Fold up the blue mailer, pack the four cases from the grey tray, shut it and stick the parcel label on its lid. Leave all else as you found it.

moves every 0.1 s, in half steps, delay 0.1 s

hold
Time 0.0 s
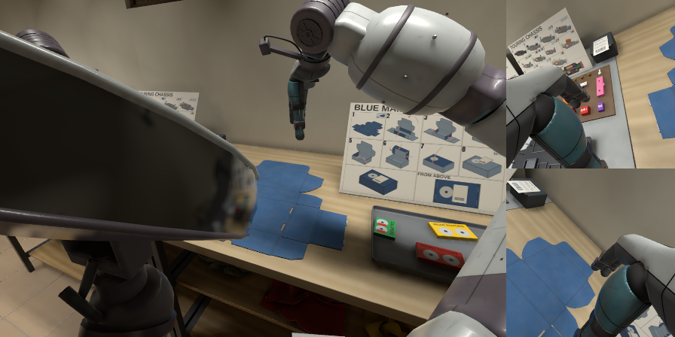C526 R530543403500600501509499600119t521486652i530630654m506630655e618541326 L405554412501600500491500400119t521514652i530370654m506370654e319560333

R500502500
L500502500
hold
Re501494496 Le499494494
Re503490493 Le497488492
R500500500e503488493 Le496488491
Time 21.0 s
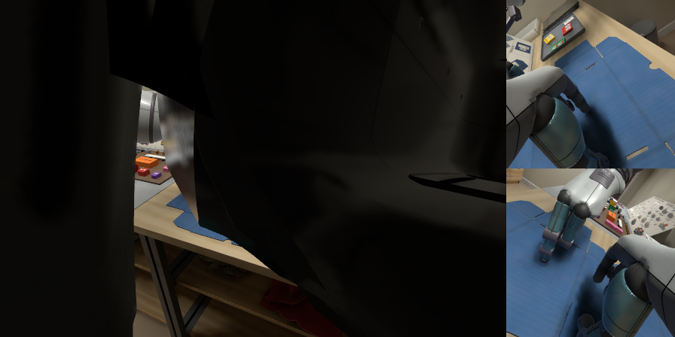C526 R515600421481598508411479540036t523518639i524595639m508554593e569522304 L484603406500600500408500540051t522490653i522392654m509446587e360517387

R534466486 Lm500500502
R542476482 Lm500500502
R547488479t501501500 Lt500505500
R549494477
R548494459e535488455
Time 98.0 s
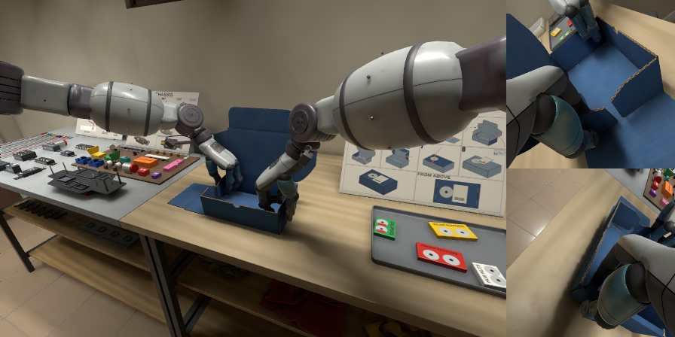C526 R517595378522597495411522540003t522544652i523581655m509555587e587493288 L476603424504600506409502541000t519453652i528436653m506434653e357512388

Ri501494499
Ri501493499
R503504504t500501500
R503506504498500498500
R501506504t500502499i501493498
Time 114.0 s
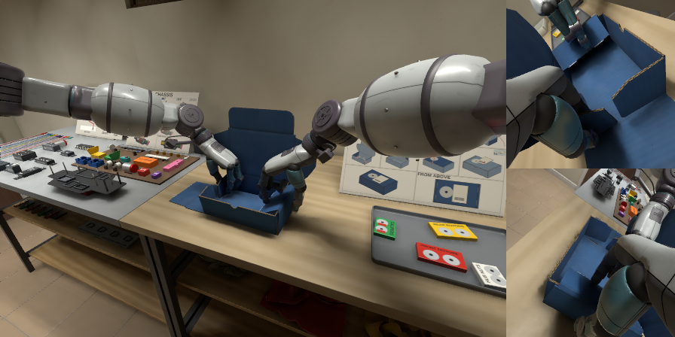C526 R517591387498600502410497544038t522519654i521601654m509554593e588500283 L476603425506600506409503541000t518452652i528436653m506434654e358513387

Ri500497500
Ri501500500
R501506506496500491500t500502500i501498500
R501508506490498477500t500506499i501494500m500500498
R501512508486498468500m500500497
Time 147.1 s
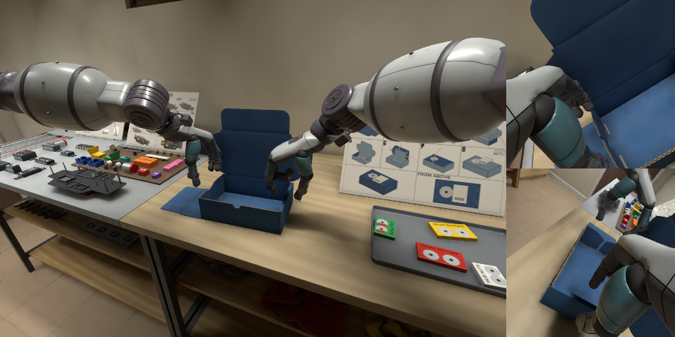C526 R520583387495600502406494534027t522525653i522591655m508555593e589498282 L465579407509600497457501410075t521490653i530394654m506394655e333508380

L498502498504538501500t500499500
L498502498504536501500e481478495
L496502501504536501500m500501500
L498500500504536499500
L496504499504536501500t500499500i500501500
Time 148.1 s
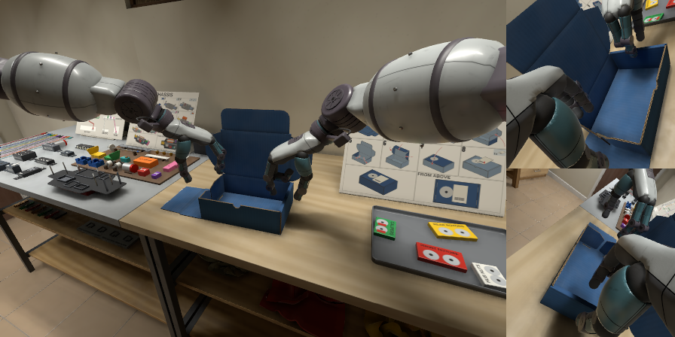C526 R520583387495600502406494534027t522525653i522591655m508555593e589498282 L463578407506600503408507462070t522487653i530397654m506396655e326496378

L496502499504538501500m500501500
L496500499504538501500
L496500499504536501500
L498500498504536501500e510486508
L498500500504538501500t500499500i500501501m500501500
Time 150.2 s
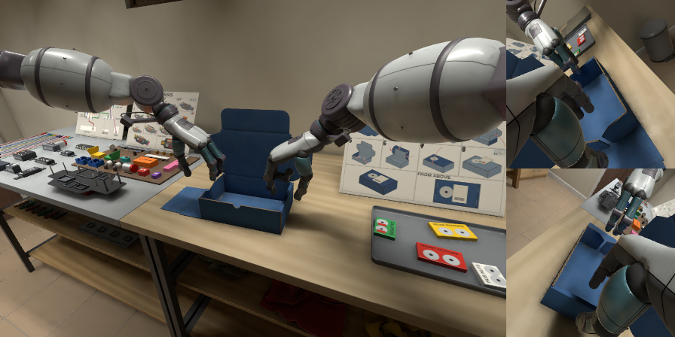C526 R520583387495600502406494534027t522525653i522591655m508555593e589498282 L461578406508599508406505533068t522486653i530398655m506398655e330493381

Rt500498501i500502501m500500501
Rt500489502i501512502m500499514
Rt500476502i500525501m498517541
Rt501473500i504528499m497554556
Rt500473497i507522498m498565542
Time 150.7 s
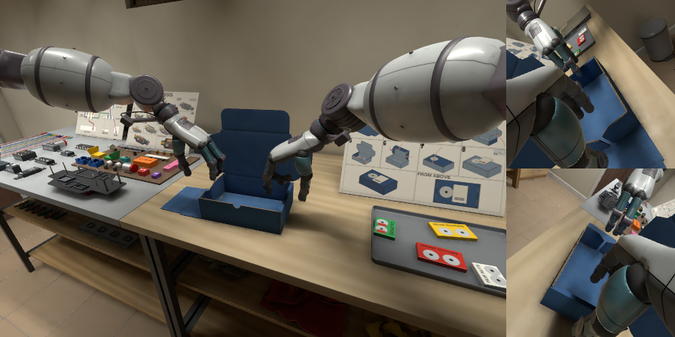C526 R520583387495600502406494534070t522503655i523615656m506573637e589498282 L461578406508599508406504533068t522486653i530398655m506398655e330493381

Ri507514497m500551517
Rm500529502
Ri501504499m500514500
Rt500498500
hold
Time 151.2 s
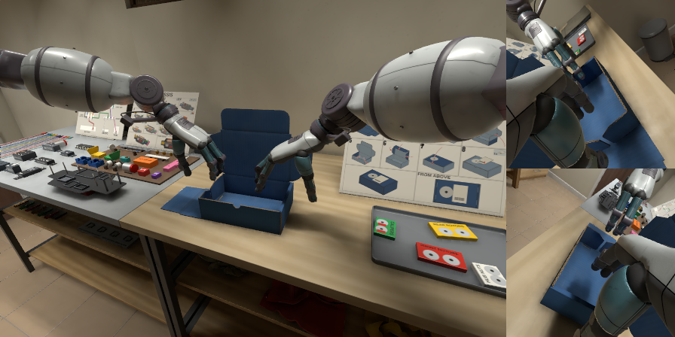C526 R520583387495600502406494534119t521487652i530630653m506629655e589498282 L461578406508599508406504533068t522486653i530398655m506398655e330493381

hold
Lt500502500i500498500m500501499
Lt500508501i498491501m500517492
Lt500517501i495484501m501533476
Lt501518500i493478498m502539455
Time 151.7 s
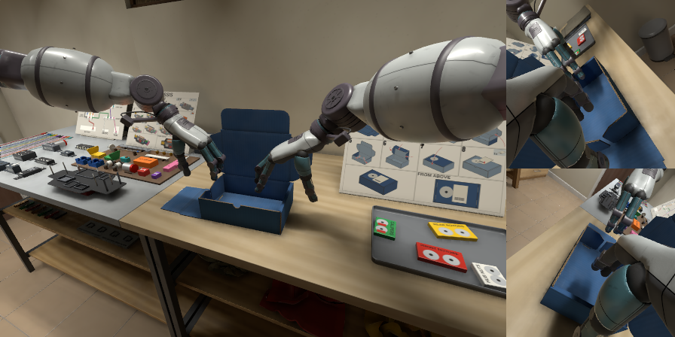C526 R520583387495600502406494534119t521486651i530630653m506630655e589498282 L461578406508599508406504533072t522495655i528387656m506417644e330493381

Lt500517498i494486498m502529454
Lt500512497m502513467
Li498496499m501504485
Lm500501493
Li500498499m500500497
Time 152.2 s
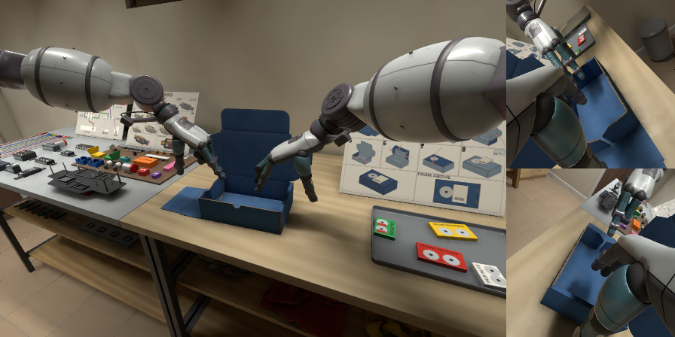C526 R520583387495600502406494534119t521486651i530630653m506630655e589498282 L461578406508599508406504533084t522513652i521372653m509446595e330493381

hold
hold
R497512494496498489500t500503501i500499500m500499500 L493502505498500498500t500496501i500501500
R494524491492498479500t500504502i500496501m500496500e493474528 L483502509497500496500t500495502
R490528492492500477500t500505502i500496501m500495500e490472532 L478502512495500495500
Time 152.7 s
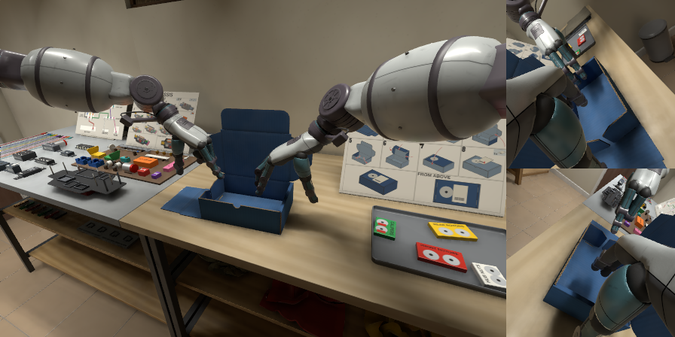C526 R520585386500600500406500533119t521487652i530629654m506630655e589497282 L460578407508599507406505532080t522512652i522378655m509445593e330493381

R490530492493500481500t500504501i500495501m500496500e487480531 L478502512t500495501i500498499
R491534495496500489500t500503500i500496500m500496500 L480500514495500497500t500495501i500499500
R493540497t500506501i500496501m500499500 L482502511495502497500t500489502i500506501m500500497
R498540498500500498500t500499500i501500500 L482506511495502497500t499500500i499497499m500501500
R498532500t500501500i500497500m500497500 L482502513495500497500t500499499i500499498m500500501
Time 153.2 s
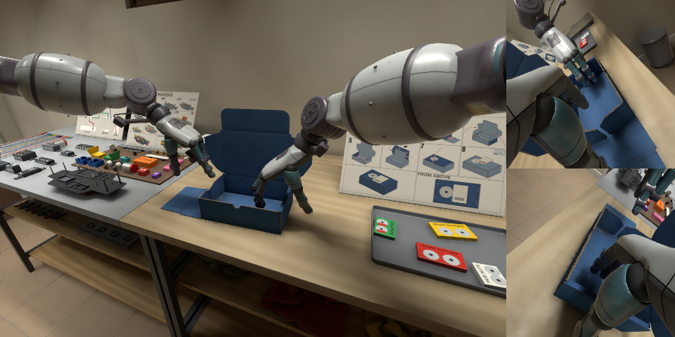C526 R518594384511599495406512533108t522494654i530622655m506624655e586495289 L455579410512599503406510533066t522502655i522384657m509445591e326496378

R494524501m500496500 L480500512495500497500i500498498
R494520501t500501499i500497500m500495500 L477504510495500497500t500499499i500501499
R496518501t500503500i500498500m500496500 L480502512495500495500t500497500i500504500
R498516500m500499500 L482502513495500495500t500496500i500506500
R500512500t500513502i500492501m500496500 L482506511493500497500t500496500
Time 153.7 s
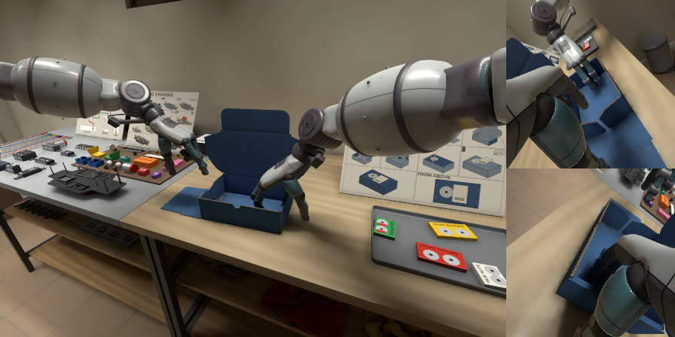C526 R517599385511599496406512533101t522496654i530618655m506618654e585499291 L450579413516599499407515532066t522501653i522385655m509446593e323498376

Rt500522501i500486501m500494500 L482506511t500496500i500505500
Rm500494501 L484506511495500497500t500496500i500504500
Rt500490498i500503499m500502500 L484508511495500497500t500496500i500505500e495502497
R506510497i500507499m500505500 L484512511495500497500t500496500i500504500
Ri500509499m500507501 L484512513t500496500i500504500
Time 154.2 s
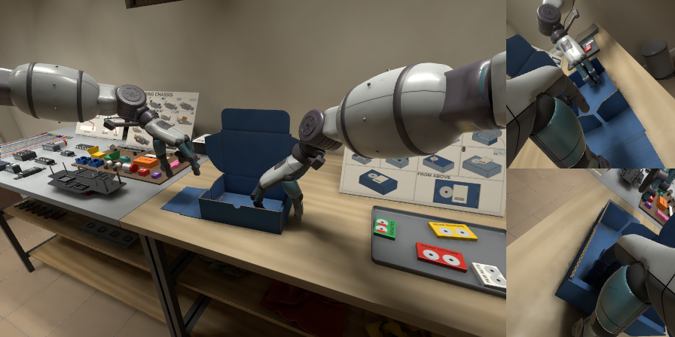C526 R517600385510599496406511533085t522508654i530612655m506614654e585500290 L445581415518598495407519532055t522495653i522392655m509446593e321501374

Ri500508499m500505501 L482522511t500496500i500504498
Rm500504501 L480526512t500496500i500505495
Ri500499500m500505501 L480534512t500496500i500504494
L484536511t500496497i500503493
Ri500497500m500506501 L485538509t500496496i501503494
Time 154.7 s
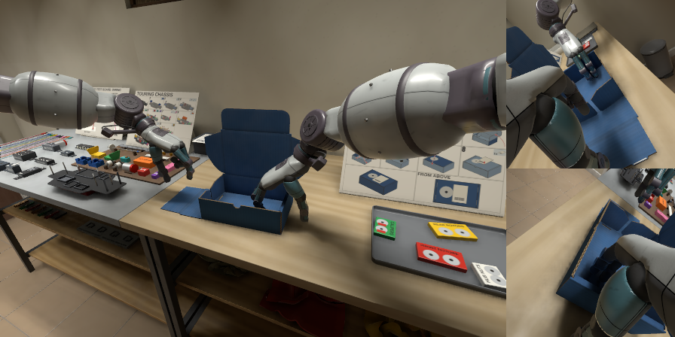C526 R517600385510599497406511533099t522498653i530619654m506616654e585500290 L439589418519598494407520531044t522488653i522401648m509446593e320504373

Rm500507501 L485538509500500500500t500495492i501503493e502512500
R500510500497498496500i500499500 L483538509i501503494e502510500
Rm500507501 L485534507t501497493e502512498
Rm500508501 L491520506500500500500t501495493i500501500e502508498
Lt500494499i500505499m500500498
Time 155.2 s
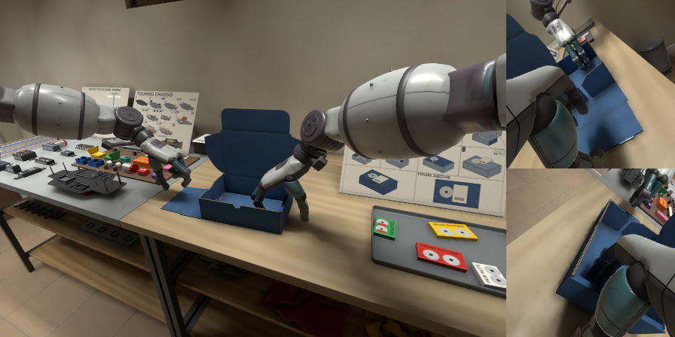C526 R518600385510599497406510533099t522498653i530618654m506616654e585500290 L436598420519598494407520532035t523481642i523405640m509446593e320508372

Rm500509501 L500502502t500500498i500500499m500501500
Lt500501500i500500499m500501500
Rm499509501 L500504502t500496498i500502500m500500498
R498520500 L502518500500498500500t501500497i500499500m500499500
R498528500m499509501e492502514 L504536499500496500500
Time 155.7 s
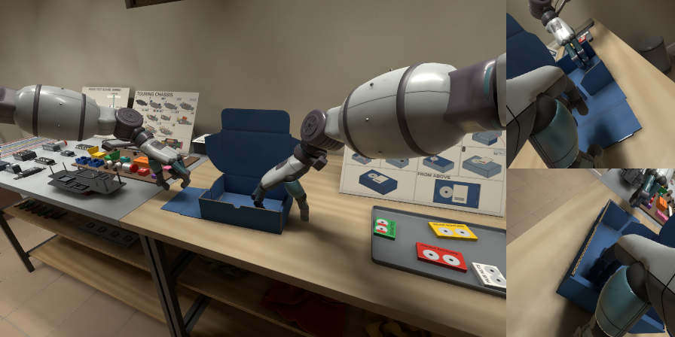C526 R518600385510599497406510533099t522498653i530618654m506616654e585500290 L436599420519598494407520531029t523477640i524408639m509446591e321508372

R498528498m499510501 L506540499
R500528498m499512501 L507530503m500500501
L505522503
Ri500501500m499513501 L503518504
L501510504
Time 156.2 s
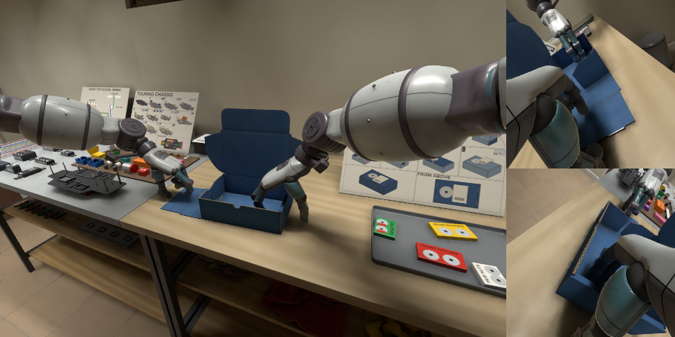C526 R517600385508600498406508533098t522498653i530617654m506615654e585500289 L437606419519598494407520530033t524479637i524405639m509445593e323512372

Rm498514501
Rm498515501
Ri501502500 Lt500501501
Rm499516501
Ri501502501 L509506503
Rm498517502 L516504499t500501502
L522504498t500501502
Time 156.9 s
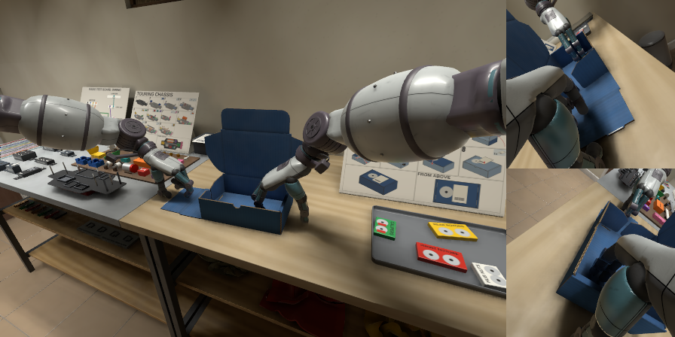C526 R518600385508600499406508533098t522498653i530618655m506616654e585500289 L437606419518598495407519530032t523478637i524405639m509445593e323512373

L520502498t500501502e507498507
Ri500499499m499511501 L514504500e505498505
Rm499510501 Le504502501
Rm499509501 Lt500498500
Lt500497500
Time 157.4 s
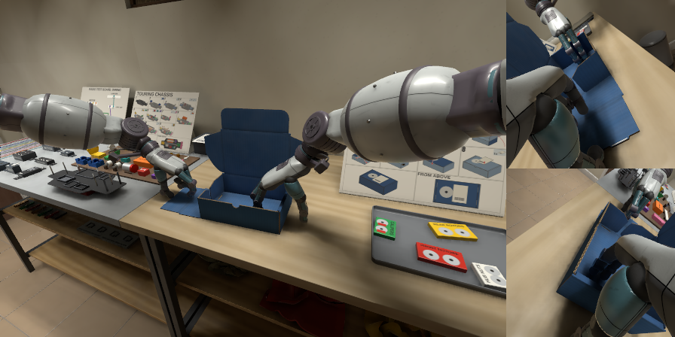C526 R517600385507600499406507533102t522498653i530618655m505622655e585500289 L439605418518598495406519530036t524482639i524405639m509445593e324511374

Rm500507501 L508506501t500496499
L506498501t499496499
Rm500506501 L504490501t499496499
Rm499505501 L506480501t499495498
Rm499505502 L508474501
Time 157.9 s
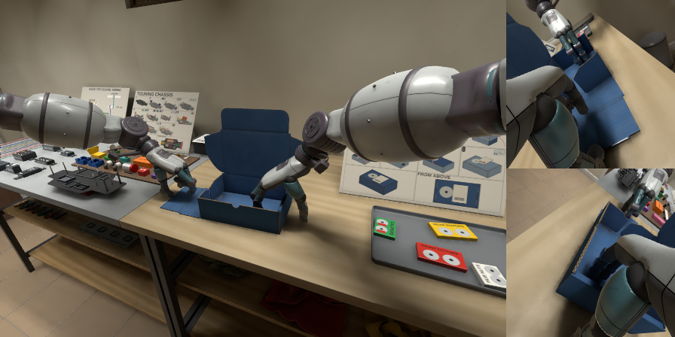C526 R517600385507600499406507533102t522498653i530618654m506622654e585501289 L439603418519598494407519530035t524481639i524405639m509445593e323511373

Rm499504502 L510472498t499495498
Rm499503502 L512472498t499495498
L516470497
Rm499502502 L520468496t500495498e501482506
L522466496
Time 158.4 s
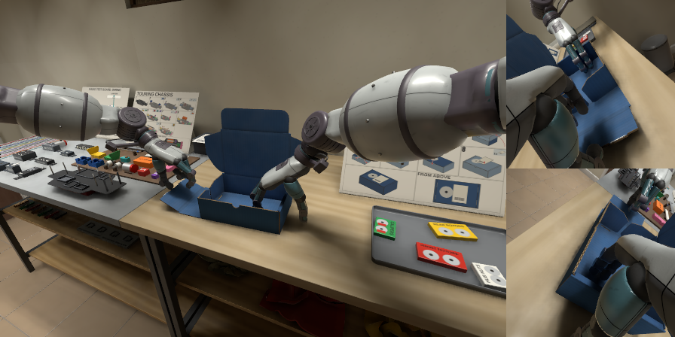C526 R517600385508600499406507533101t522498653i530618654m506621654e585500289 L440596418519598495407520530033t523479638i524405639m509445593e322508373

Rm499501502 L524464496
L524466496
Rm500500502 L524468496
L518482499
Rm500499502
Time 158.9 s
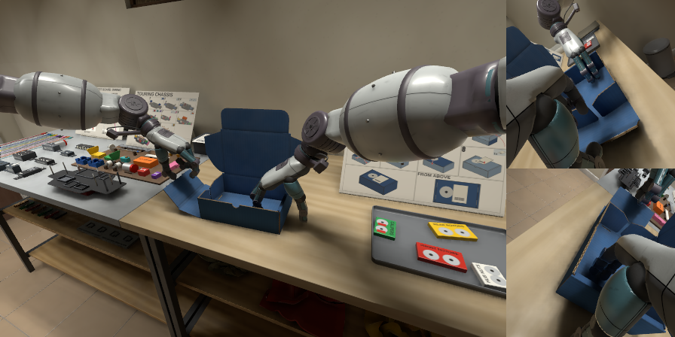C526 R517600385507600499406507533101t522498653i530618654m506621654e585500289 L445587416519598494407520530031t524477637i524405639m509445593e322504375

hold
Rm500498502 Lt500499500
L506500501
Rm500497502 L518486497
L531472492t500499500e510484510
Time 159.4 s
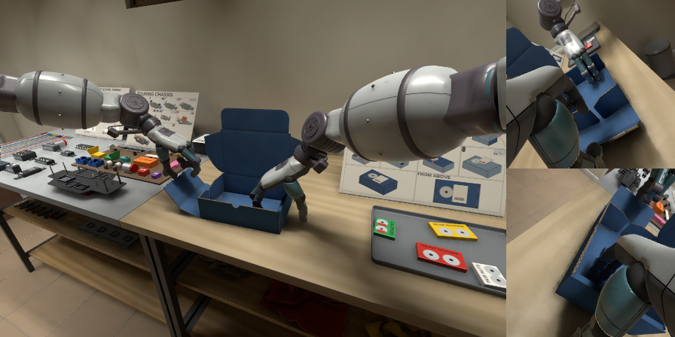C526 R517600386507600499406507533101t522498653i530618654m506620654e585500289 L446586416519598494407520530032t523478637i524405639m509445593e322504375

L545462490e517480515
Rm500497503 L552462487e521482517
Rm500496503 L558464486t499498501e527486517
L560470483e532488519
L566480482e536492520
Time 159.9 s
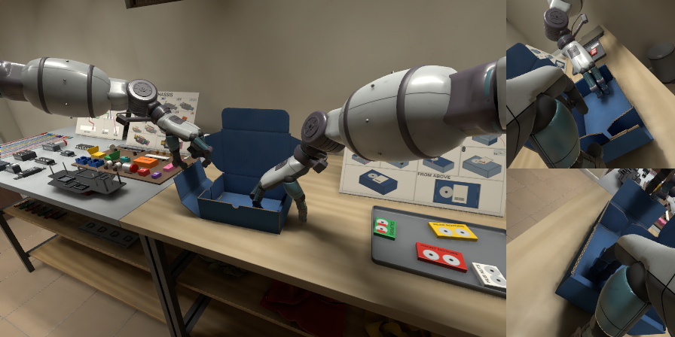C526 R517600386508600499406507533101t522498653i530618654m506620655e585500289 L460575412519598494407520530032t524478638i524405639m509445593e329499379

L568488482t499499500e540496521
Rm500495502 L566494482e540498519
L554498486
L533502494
hold
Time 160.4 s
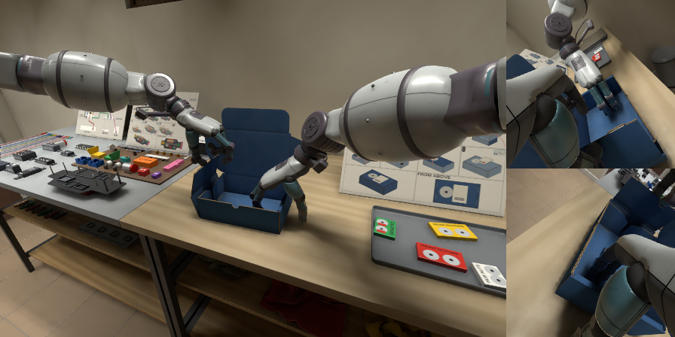C526 R516600386507600499406507533101t522498653i530618654m506619655e585500289 L474573407519598494407520530032t523478638i524405639m509445593e338498384

hold
Rm499494501
L502502502t501500500
Lt501501500
Rm500494502 Lt501502501i500498502
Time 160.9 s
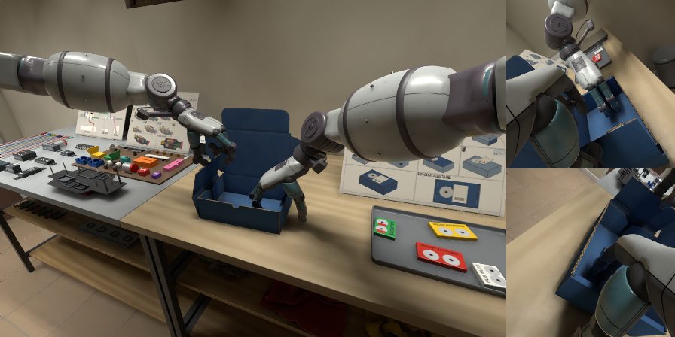C526 R516600386507600499406507533100t522498653i530618654m505619654e585500289 L474573407519598494407520530032t523478638i524405639m509445593e338498384

Lt501507507i498491509
Lt498517514i498479514
Lt498527513i498472511
Lt497525506i500477503
hold
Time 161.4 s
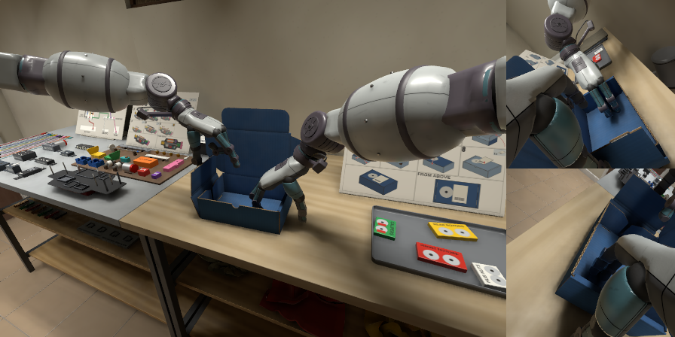C526 R516600386508600499406507533100t522498653i530618654m505619654e585500289 L474573407519598494407520530072t522503653i521376654m509445593e338498384

Rm501493503 Lt501506499
Lt501504499
hold
hold
L487500506t500497501i500499500
Rm500492502 L472494511t500498500i500501500
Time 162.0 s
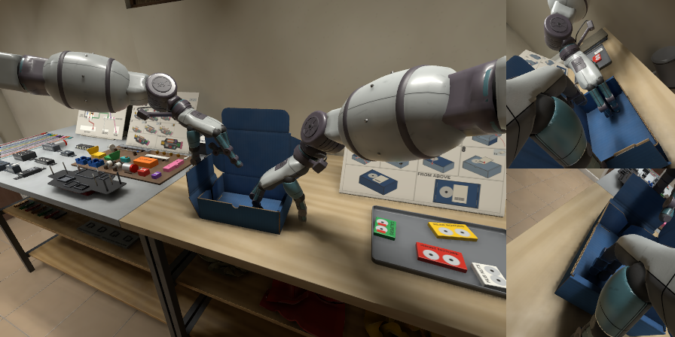C526 R516600386507600499406507533100t522498653i530618654m506619655e585500289 L473573407519598494407520530085t521515651i522373654m509445593e338498384

R507528495 L462492515500500498500t500492502i500507502m500500499
L460492515t500493502i500508502m500500497
L460494515498500498500t500489503i500511502m500501496e467494486
L462490515498500498500t500491502i500509501m500500496e469492487
L462492515498500498500t500492502i500506501m500500496e469496485
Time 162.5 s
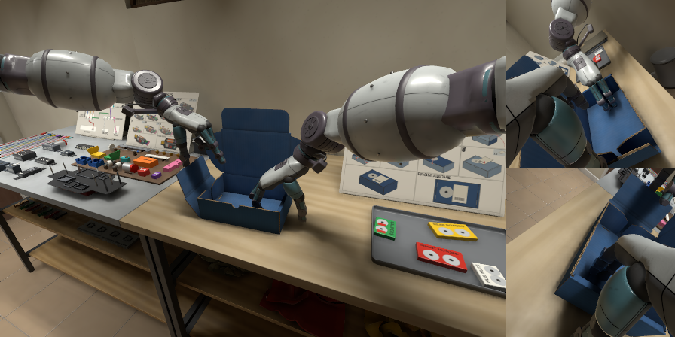C526 R516600386507600499406507533100t522498653i530618654m506618654e585501289 L463570410521598494407522530069t522505654i522385656m509446590e330498380

L462494515t500494501i500504500m500500497e471498483
L460494515500500498500t500495501i500504500m500500497e471498483
L456496516t500496500i500504500e471498483
L449500519498500498500t500509497i500492498m500500507e466500480
L441498525497500496500t500507497i500494498e463500476
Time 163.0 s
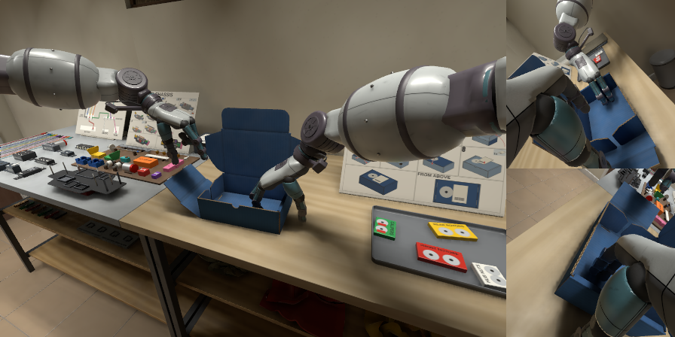C526 R516600386507600499406507533100t522498653i530618654m506618654e585501289 L450567414523597493408524530059t522498655i522390656m509446587e320497375

L439504523497500496500t500502498i500496498e465502476
L441510521497500496500t500494499i500503499e468502477
Rm499492502 L445512522t500495500i500505500
L447516522t500495500i500506500
L455518518t500494500
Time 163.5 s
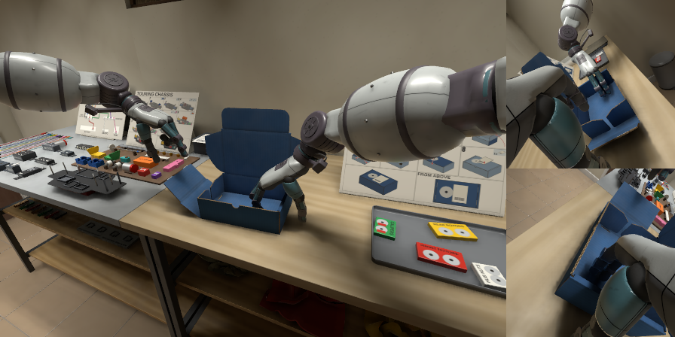C526 R516600386507600499406507533100t522498653i530618654m506618654e585501289 L435569419526596492408527529059t522497653i522390654m509446593e313497370

L460520517
L478514512t500498500i500503500
Lt500493500i500508500m500500498
Rm500492502 Lt500498500i499500500m500500501
Lm500500501
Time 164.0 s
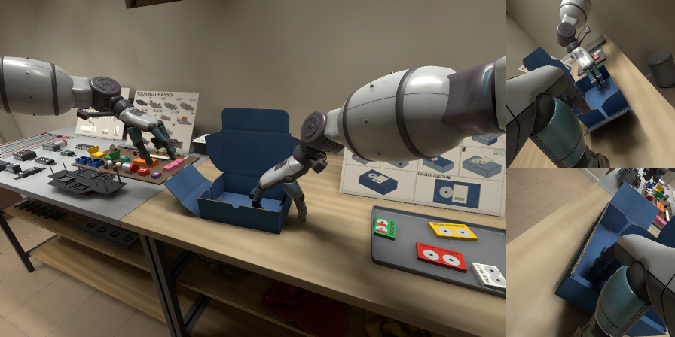C526 R516600386507600499406507532100t522498653i530618654m505618654e585501289 L428571421526596492408527529047t522489653i522397654m509446592e310498367

Li500496500m500500501
hold
hold
L505504505
hold
hold
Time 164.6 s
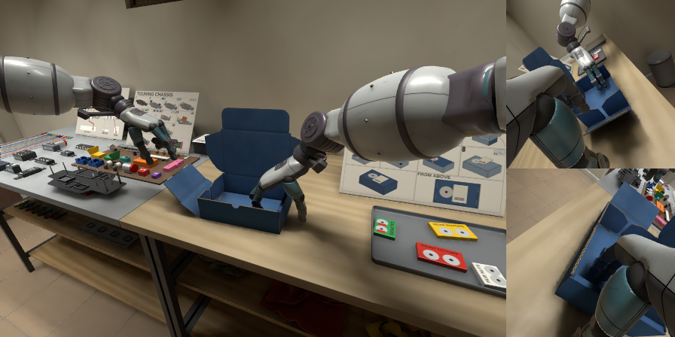C526 R516600386507600499406507532100t522498653i530618654m506618654e585501289 L428572421526596492408527529050t522490653i522394654m509446593e310498367

hold
L491522508497500492500t500498500i500502500
L482542513496500487500t499493500i500506500m500500498
Rm500491501 L482562511496500487500t500497500i500503500m500500499e503530495
L492566510496500489500t500493500i500507500m500500499e510530500
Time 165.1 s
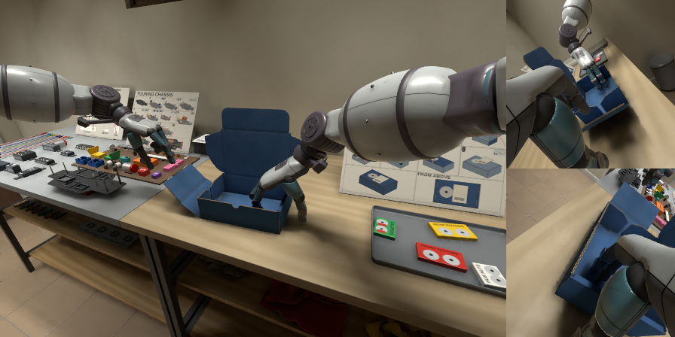C526 R516600386507600499406507532100t522498653i530618654m505618654e585501289 L426577423532594490410533529044t521486653i522397654m509446592e310501366

L503566506t500501500i500499500m500500501e515532503
Rm501492502 L514562500e518530507
L535526492e516512509
L552490485e514498512
L560470483e514490512
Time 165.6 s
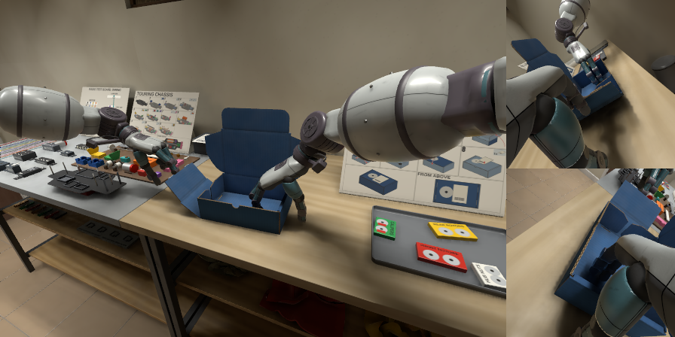C526 R516600386507600499406507533100t522498653i530618654m506618654e585501289 L430589422535593489412537528044t522486653i522398654m509446593e314508368

L560472481t500499500i500501500e517494513
L562484483500500498500e521502515
Rm500491502 L564498483499500496500i500502500e525510516
L564506483500500498500t500496500i500504500m500500499e529510517
L566506482500500502500t500499500i500501500m500500501e532506519
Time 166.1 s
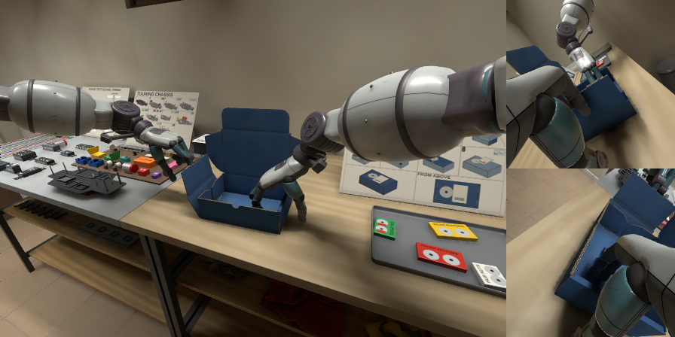C526 R516600386507600499406507533100t522498653i530618654m506618654e585501289 L447584416536592489412538528041t522485653i522400654m509446593e320508372

Rm500492503 L566502482501500508500m500500501e537496524
L564498483504500511500t499500500e537484528
L560496483505500515500e540476529
L558500484505500517500t500498500i500499500m500500499e544474531
L556510484506500521500i499496501e553468533
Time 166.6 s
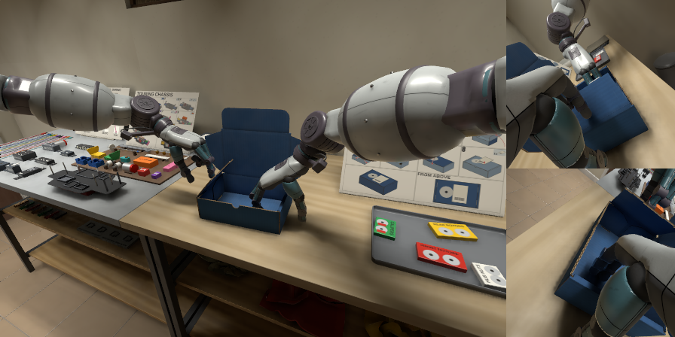C526 R516600386507600499406507533100t522498653i530618654m506618655e585501289 L462583411526596492409528529037t521484653i522406654m509446593e331504379

L554522484509500525500i499497501e563462535
Rm500493502 L545530488510500531500t500498500e569456536
L533536492512500534500i500501500e573452536
L522536496514500534500i500502500e573448532
L514530500514500534500t501494499i501507499m500500499
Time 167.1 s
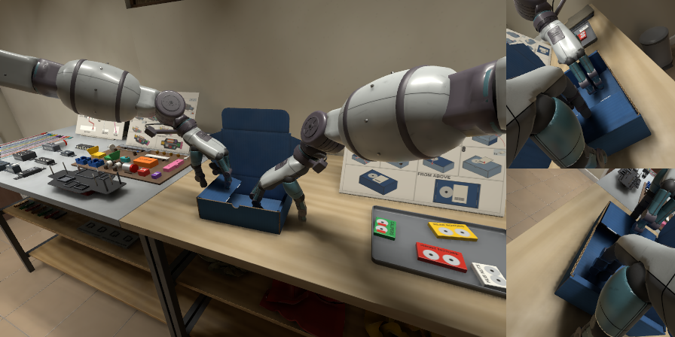C526 R516600386507600499406507533100t522498653i530618654m506618655e585501289 L471590408503600499405503531036t521482653i521404655m509446593e345496387

L509526503517500536500t501486498i502514498m500500496
Rm499492501 L504528501517500536500t501481498i502519497
L502524502516500532500t501479496i503523495m500500496
L502522502513500526500t501487498i502514497m500500496e561468511
L504522501509502519500t501484497i502512498m500500496e552478509
